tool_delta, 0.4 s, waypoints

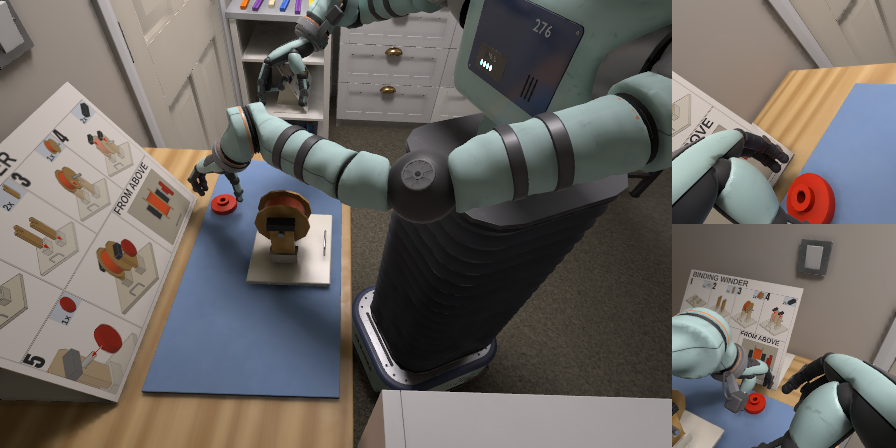R -86 347 611, 1 79 -61, -100 3 1, 40, tips 13 3 105, 13 75 105, 5 37 62. L -211 503 520, 0 100 0, 96 0 -27, 66, tips 13 0 105, 20 -79 105, 5 -79 105. Base. Camera 548, 3 75 66, 100 -4 0

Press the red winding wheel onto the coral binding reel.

R500500500500500500501t500499500i500500500m500500500 L498500518501501499501t500500500i500500500m500500500 B500500500
